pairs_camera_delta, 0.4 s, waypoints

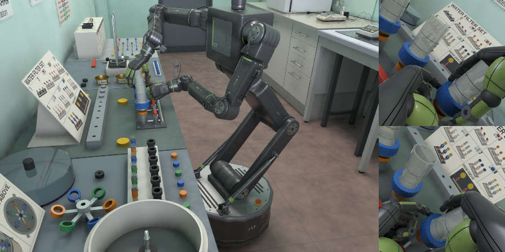R -242 -208 1498, -1 88 47, -77 29 -57, 74, tips 15 4 124, 22 93 126, 3 92 126, -12 87 122, -27 86 110. L -232 -181 1509, -88 -1 47, 43 -43 79, 38, tips 15 -11 124, 15 -84 126, 6 -44 67, -10 -41 59, -22 -40 53. Base. Camera 1409, 1 -88 -47

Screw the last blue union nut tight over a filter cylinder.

R: position x=+0 y=+1 z=+1 rotation rx=+0.1 ry=+0.0 rz=+0.0 grip=-6 thumb thumb_x=+0 thumb_y=+2 thumb_z=+0 index index_x=+0 index_y=-5 index_z=+0 middle middle_x=+1 middle_y=-4 middle_z=+0 ring ring_x=+0 ring_y=+2 ring_z=+0 little little_x=+0 little_y=+4 little_z=-1 | L: position x=+0 y=+0 z=-1 rotation rx=-0.3 ry=-0.4 rz=-0.2 grip=+1 thumb thumb_x=+0 thumb_y=+1 thumb_z=+0 index index_x=+0 index_y=-1 index_z=+0 middle middle_x=+0 middle_y=+1 middle_z=+7 ring ring_x=+0 ring_y=+0 ring_z=+6 little little_x=+1 little_y=+1 little_z=+3 | base forward=+0 left=+0 turn_left=+0.0
